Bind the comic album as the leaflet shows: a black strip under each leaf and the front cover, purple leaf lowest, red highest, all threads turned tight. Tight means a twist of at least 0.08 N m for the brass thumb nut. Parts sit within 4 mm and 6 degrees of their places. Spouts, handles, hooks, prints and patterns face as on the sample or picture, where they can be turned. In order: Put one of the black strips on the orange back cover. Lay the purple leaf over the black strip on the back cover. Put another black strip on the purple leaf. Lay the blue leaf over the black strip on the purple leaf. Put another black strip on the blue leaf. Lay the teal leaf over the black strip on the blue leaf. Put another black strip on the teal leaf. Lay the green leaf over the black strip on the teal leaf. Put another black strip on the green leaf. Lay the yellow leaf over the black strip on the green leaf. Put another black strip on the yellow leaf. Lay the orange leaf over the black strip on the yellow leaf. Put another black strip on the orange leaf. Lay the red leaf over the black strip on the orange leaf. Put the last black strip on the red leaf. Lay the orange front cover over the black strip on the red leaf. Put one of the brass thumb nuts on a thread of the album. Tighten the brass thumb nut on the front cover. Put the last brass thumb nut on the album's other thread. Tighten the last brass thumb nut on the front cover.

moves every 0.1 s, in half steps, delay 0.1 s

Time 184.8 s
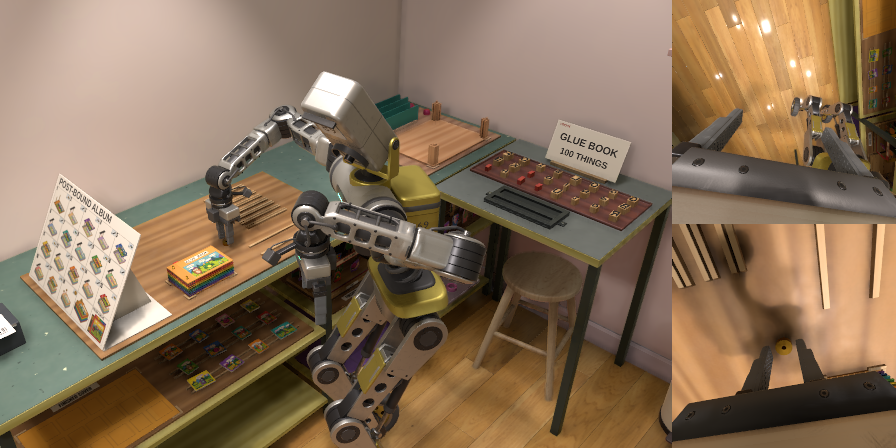C533 R410791683500600500570500428034e457714734 L485717515500600500475500597110e553683505

R500514500
hold
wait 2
R500498500500500500485
hold
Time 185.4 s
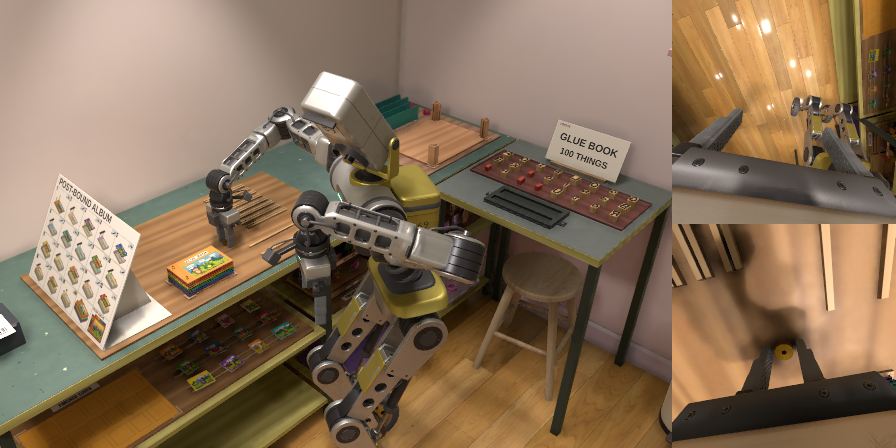C533 R410794683500600500570500428034e456715734 L485717515500600500475500597110e553683505

hold
hold
hold
hold
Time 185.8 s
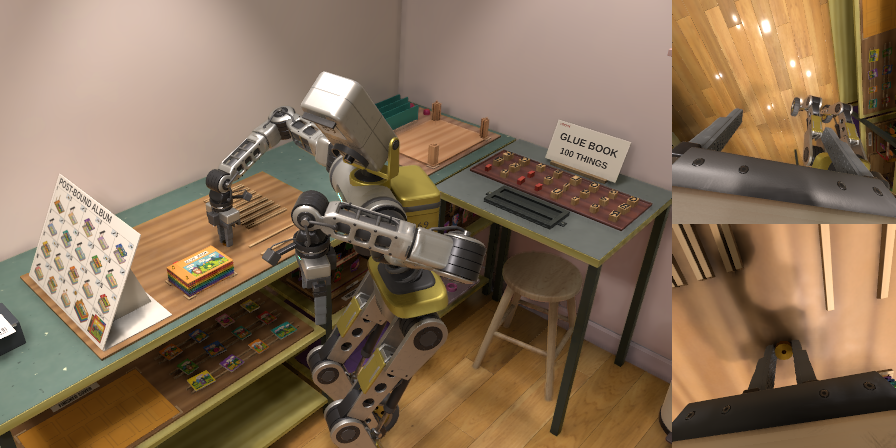C533 R410794683500600500570500428023e456715734 L485717515500600500475500597110e553683505

R500500500500500500495
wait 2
R500488498
R498474498500498500500
R489456489500492500500
R479446475500486500500
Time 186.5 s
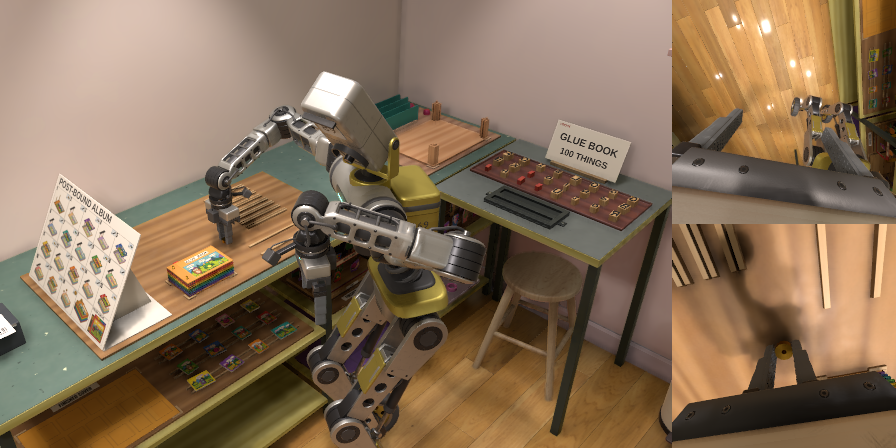C533 R410790683500600500571500429023e457715734 L485717515500600500475500597110e553683505

R463444457500476500500
R452450442500470500500
R450460430500466500500
R450470426500466500500
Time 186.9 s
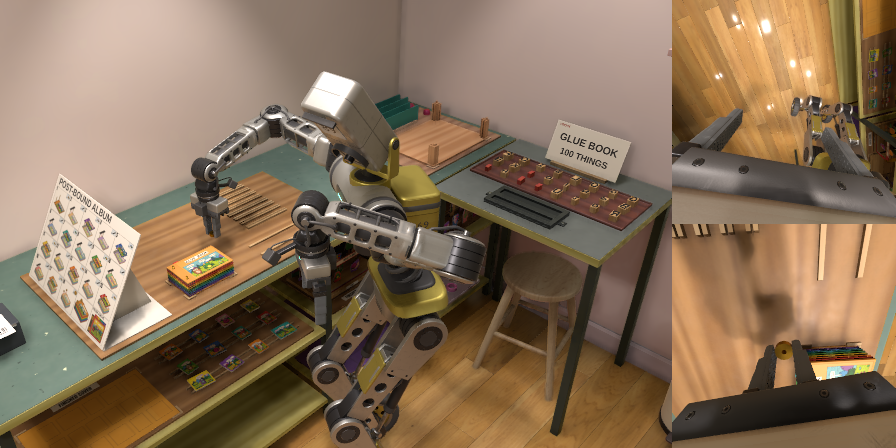C533 R402779673500600500582500443023e450711728 L485717515500600500475500597110e553683505

R449482422500466500500e444484427
R449490420500466502500e447488421
R449496416500466502500e451498418
R451502416500466500500e458502415
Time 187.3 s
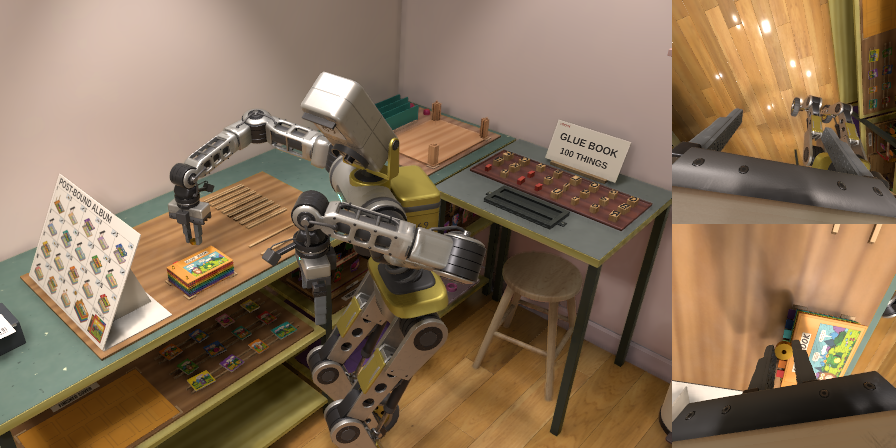C533 R391775655500600500594500467023e438708712 L485717515500600500475500597110e553683505

R456506425500470500500
R465506438500476502500
R475506457498484502500
R485504474498490500500
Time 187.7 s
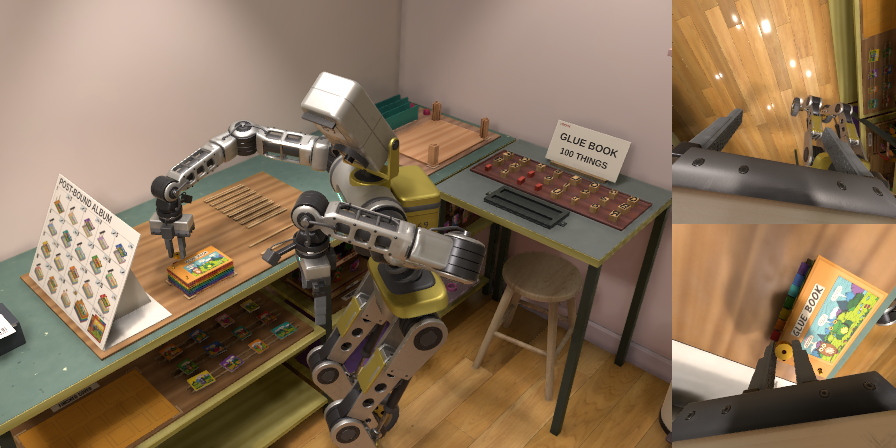C533 R382776640500600500599500487023e430709694 L485717515500600500475500597110e553683505

R493502487500494500500
hold
hold
hold
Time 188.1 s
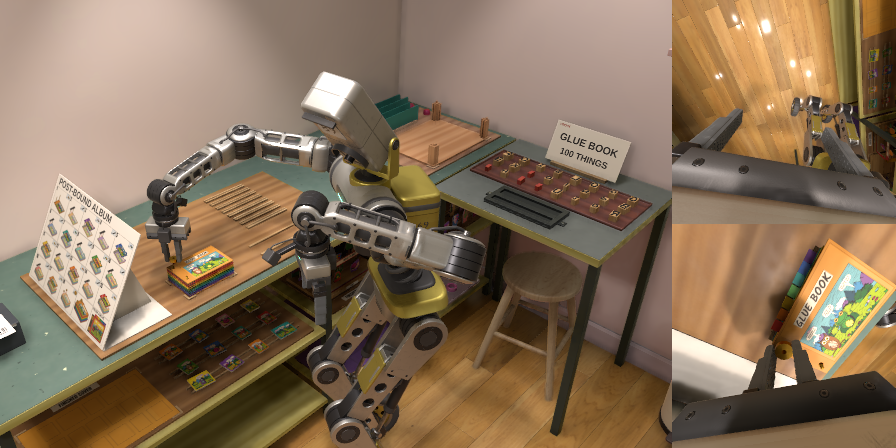C533 R381776637500600500600500490023e429710690 L485717515500600500475500597110e553683505

R497504494
R497506488
R497510488
R499514492
R500514496
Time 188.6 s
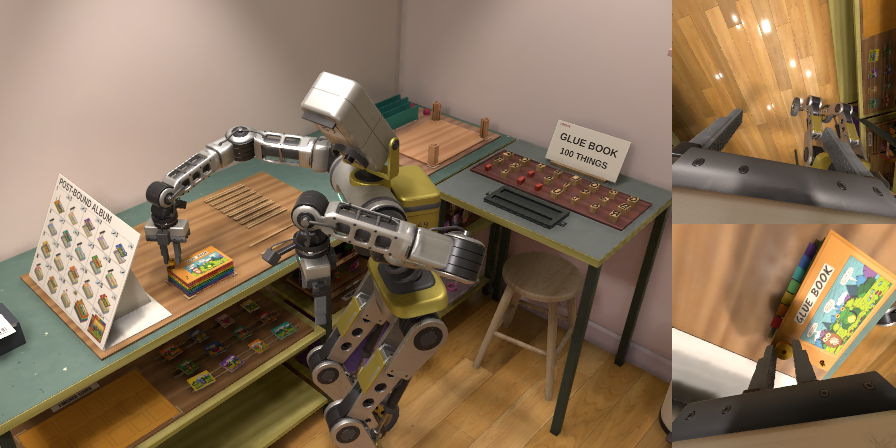C533 R380778636500600500600500490023e428711688 L485717515500600500475500597110e553683505

R500512498
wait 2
R500508498
R500504498
R500500498
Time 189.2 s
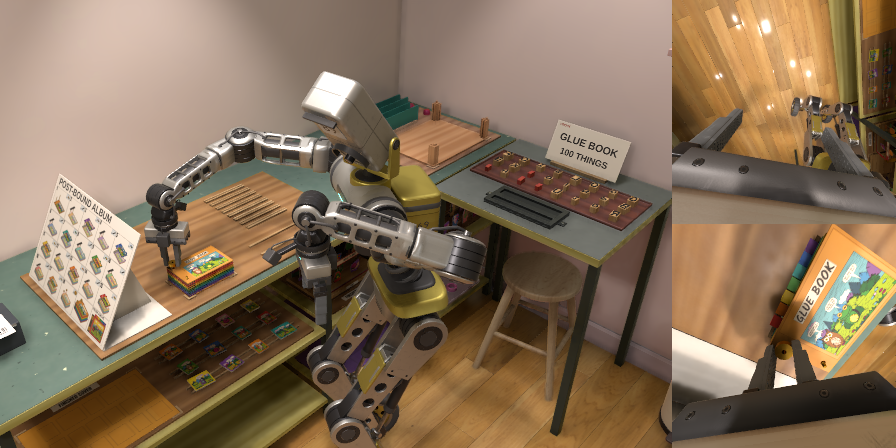C533 R380778635500600500600500490023e428711688 L485717515500600500475500597110e553683505

R500498496
R500496498
hold
hold
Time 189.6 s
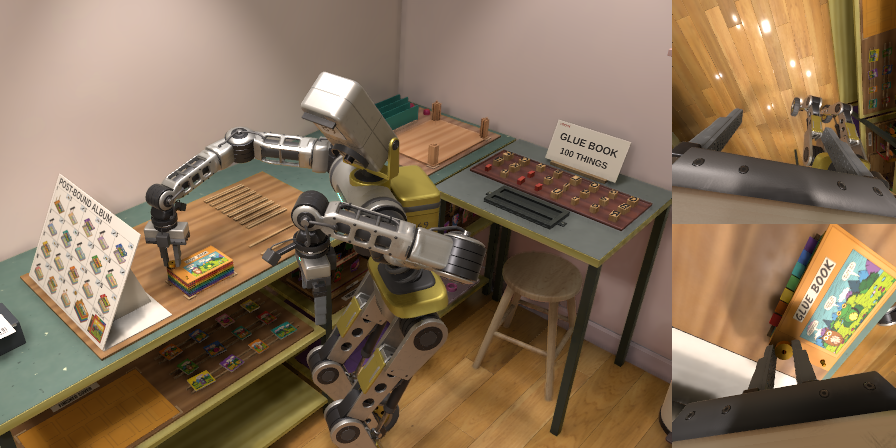C533 R380778635500600500600500490023e428711687 L485717515500600500475500597110e553683505

hold
R500504500
R500506500
R500508500
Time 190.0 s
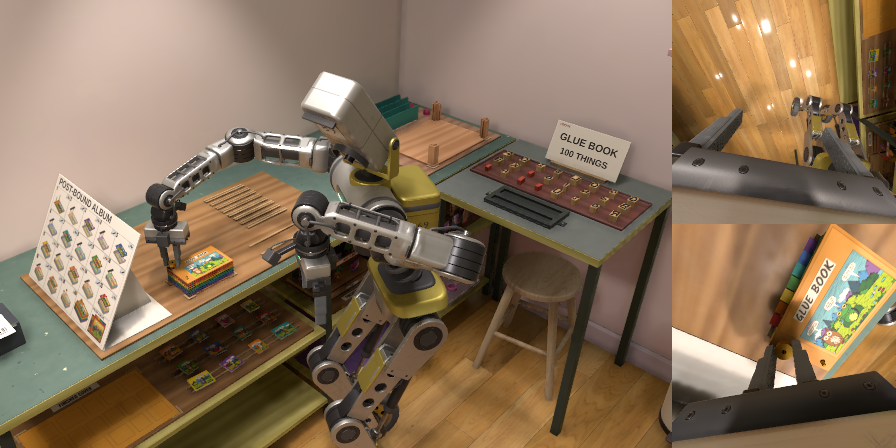C533 R380778635500600500600500490023e428711688 L485717515500600500475500597110e553683505

R500506500
R500504500
hold
hold
R500502500500548500500
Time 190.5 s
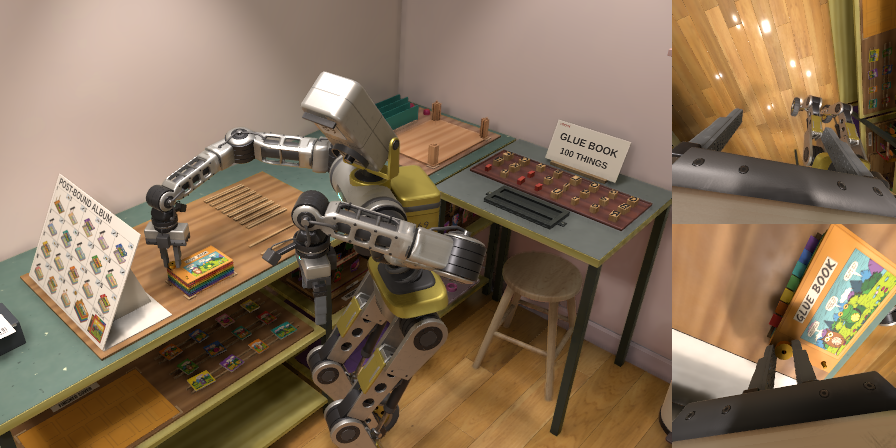C533 R380779635500600500600500490023e428712687 L485717515500600500475500597110e553683505

R500502500500594500500
R500502500500610500500
R500502500500612500500
R500502500500612500500
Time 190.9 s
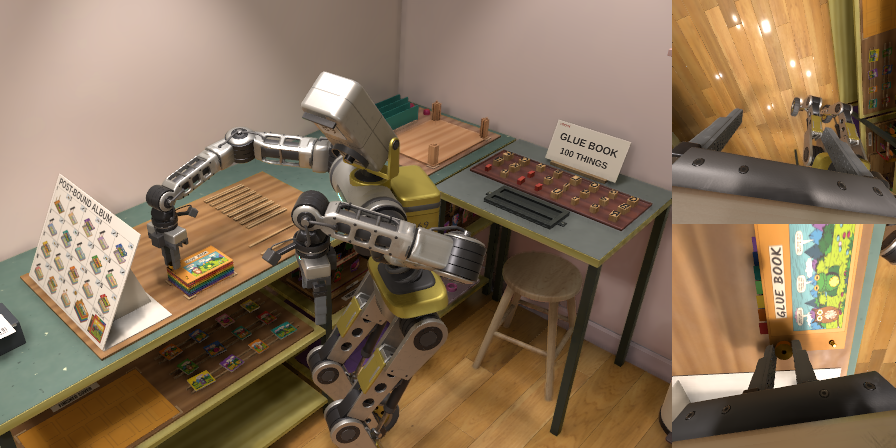C533 R380779635500600500574500432023e428712687 L485717515500600500475500597110e553683505

R500502500500612500500e502490500
R500502500500612500500
R500502500500612500500
R500502500500612500500
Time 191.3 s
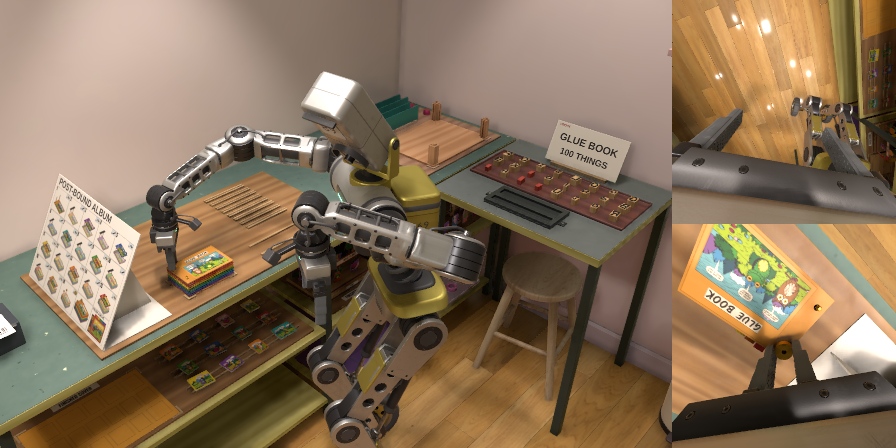C533 R380779635500600500499500400023e428710687 L485717515500600500475500597110e553683505

R500502500500612500500
R500502500500612500500
R500502500500612500500e499490494
R500502500500612500500
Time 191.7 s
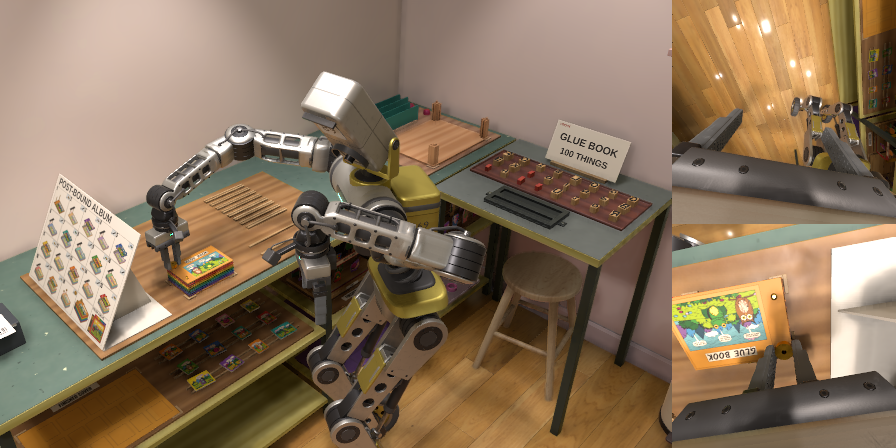C533 R380779635500600500426500433023e428709687 L485717515500600500475500597110e553683505

R500502500500612500500
R500502500500612498500
R500502500500606498500
R500502500500568500500
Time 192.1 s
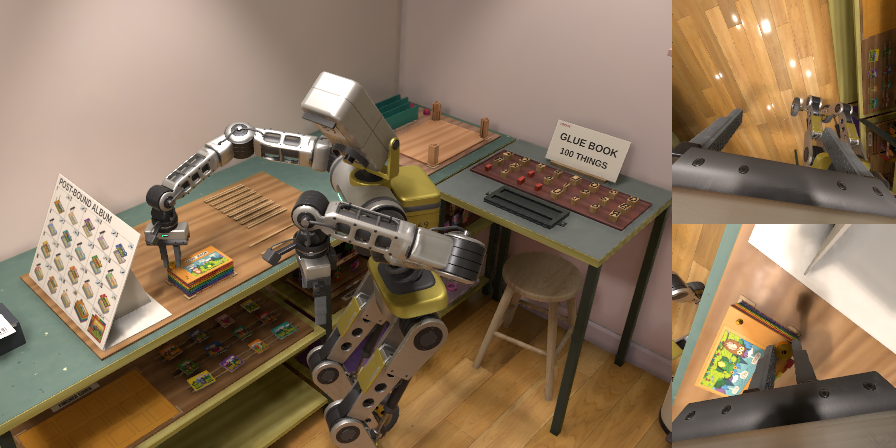C533 R380779635500600500400500510023e428707686 L485717515500600500475500597110e553683505

R500502500500520500510
R500502500500460500507
R500500500500414500500
R500498500500392500500
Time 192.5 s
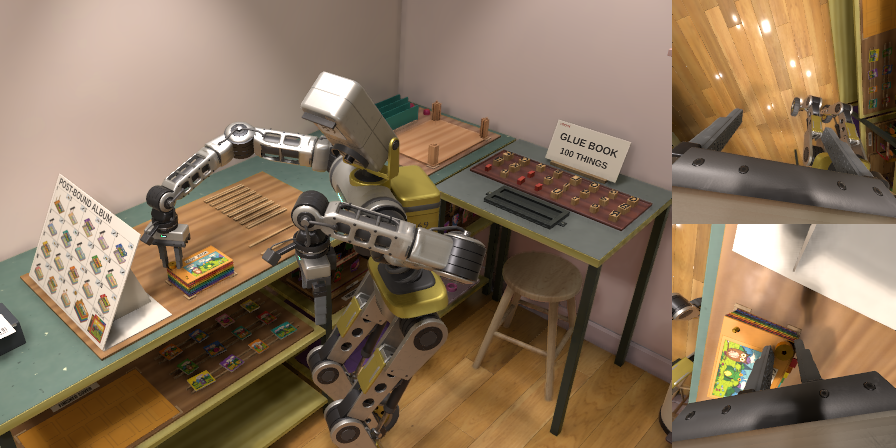C533 R380780635500600500400500508030e428707686 L485717515500600500475500597110e553683505

R500500500500388500500
R500500500500388500500e500500500
R500500500500388500500
R500500500500388500500
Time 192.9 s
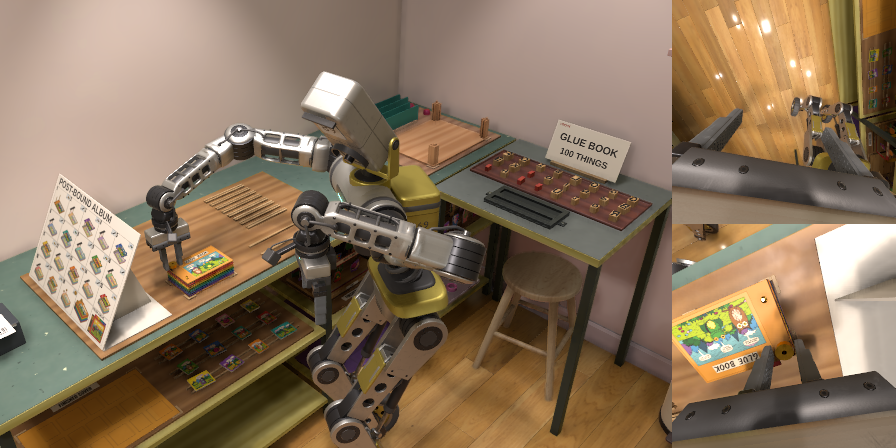C533 R380780635500600500426500432030e428708686 L485717515500600500475500597110e553683505

R500500500500388500500
R498500500500388500500
R500500500500388500500
R500500500498388500500
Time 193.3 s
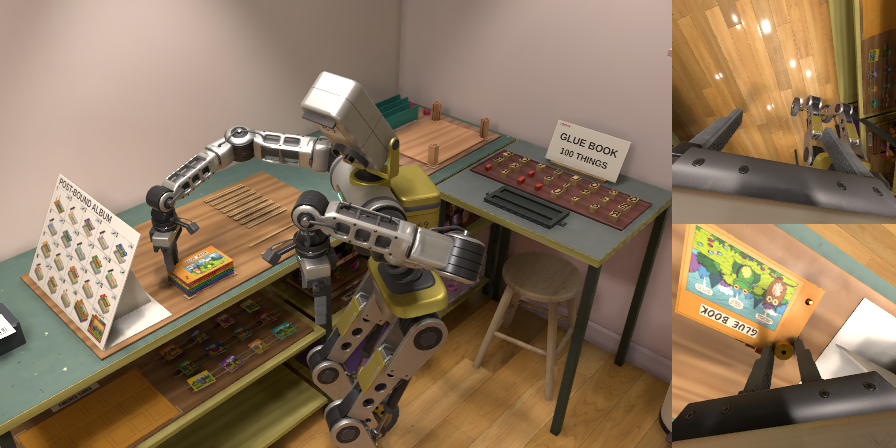C533 R380780635500600500501500400030e428710687 L485717515500600500475500597110e553683505

R500500502498388500500
R500500502500388500500
R500500500500388500500
R500500500500388500500
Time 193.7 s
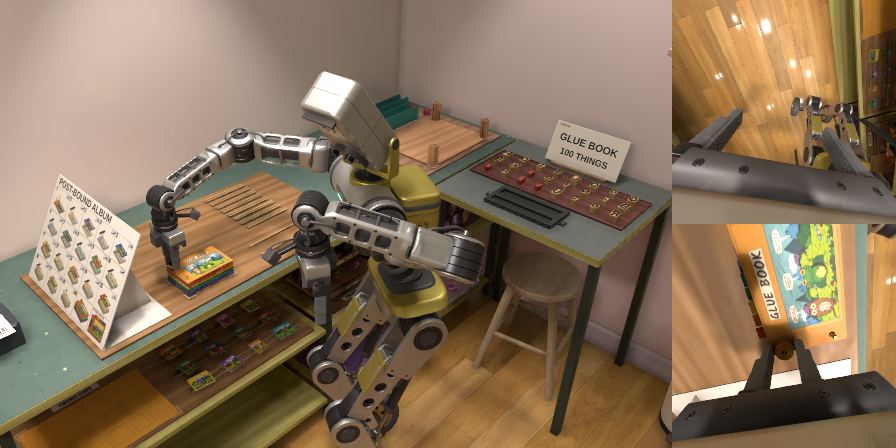C533 R380780635500600500575500433030e428712688 L485717515500600500475500597110e553683505

R500500500500388500500e500500500
R500500500500386500500
R500500498500386500500
R500500500500388500500
